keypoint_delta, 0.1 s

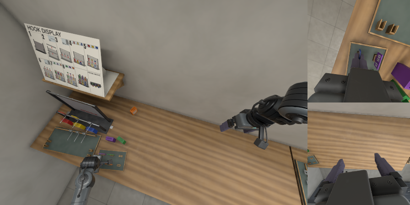R 363 520 143, 0 100 0, 100 0 -7, 94. L -372 904 7, -17 98 1, 8 0 100, 5. Head 4 62. Camera 947, 0 88 47, 100 0 0

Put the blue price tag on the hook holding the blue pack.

R500500500500500500500500500 L500500500500500495500500504
